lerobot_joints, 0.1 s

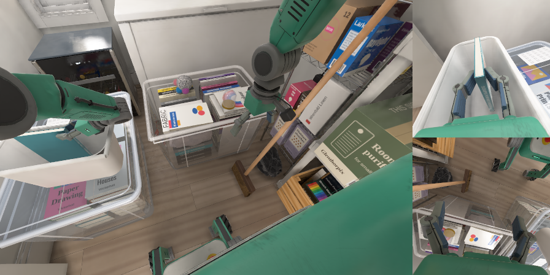R joints 149 4 -1 133 -12 -17 9, 362 -305 708, 0 0 -100, 0 100 0, 116. L joints 98 -16 12 57 -81 -87 -39, 637 276 661, 20 93 -30, 98 -21 0, 17. Torso joints 93. Base. Camera 112 -32 1090, 56 -25 -79, -41 -91 0
{"right_j1.pos": 149.1, "right_j2.pos": 4.4, "right_j3.pos": -0.6, "right_j4.pos": 132.7, "right_j5.pos": -12.1, "right_j6.pos": -16.5, "right_j7.pos": 8.8, "right_grip.pos": 100, "left_j1.pos": 97.5, "left_j2.pos": -15.8, "left_j3.pos": 11.6, "left_j4.pos": 56.6, "left_j5.pos": -81.4, "left_j6.pos": -87.2, "left_j7.pos": -39.3, "left_grip.pos": 14, "t1.pos": 93.5, "forward.pos": 0.0, "left.pos": 0.0, "turn_left.pos": 0.0}

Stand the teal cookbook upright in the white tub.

{"right_j1.pos": 149.1, "right_j2.pos": 4.4, "right_j3.pos": -0.6, "right_j4.pos": 132.7, "right_j5.pos": -12.1, "right_j6.pos": -16.5, "right_j7.pos": 8.8, "right_grip.pos": 100, "left_j1.pos": 97.7, "left_j2.pos": -15.8, "left_j3.pos": 11.7, "left_j4.pos": 56.9, "left_j5.pos": -81.4, "left_j6.pos": -87.2, "left_j7.pos": -39.2, "left_grip.pos": 40, "t1.pos": 93.5, "forward.pos": 0.0, "left.pos": 0.0, "turn_left.pos": 0.0}
